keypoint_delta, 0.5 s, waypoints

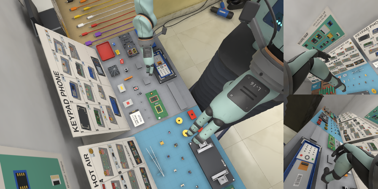R 27 762 396, 5 100 -7, 2 -7 -100, 25, tips 13 13 91, 14 65 92, 5 37 63. L 119 336 83, 0 100 0, 71 0 70, 81, tips 13 10 103, 18 -89 104, 3 -90 105. Base. Camera 799, -1 94 34, 100 1 0

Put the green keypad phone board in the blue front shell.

R514507414528498482479502510t500504499i500496500m500500500 L500500501 B500500500
